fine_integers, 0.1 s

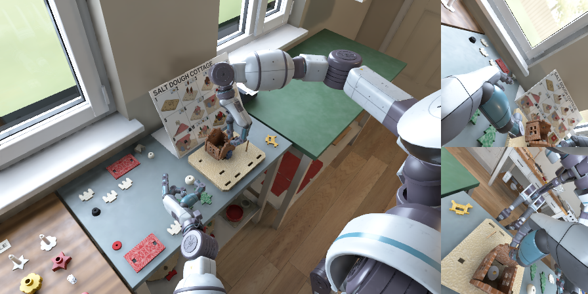R 677 -74 124, 4 21 -98, -100 -4 -5, 2, tips 23 49 152, 30 72 153, 6 72 152. L 659 180 102, 48 -87 -11, -84 -50 21, 57, tips 23 -19 140, 31 -139 150, 9 -54 93. Base. Camera 226 533 926, 42 -50 -75, -72 -69 6
67681,-7372,12410,-21395,20345,1723,222,2298,4933,15165,2969,7224,15317,600,7164,15202,65941,17968,10203,17189,-7811,13579,5712,2273,-1893,14013,3110,-13879,14988,868,-5410,9307,0,0,0

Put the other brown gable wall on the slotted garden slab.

67726,-7381,11751,-21397,20352,1692,0,2442,6800,14401,2930,5912,14778,654,6425,14844,65919,17985,10189,17186,-7808,13581,5658,2279,-1901,14014,3122,-13824,15039,867,-5464,9253,12,-9,2
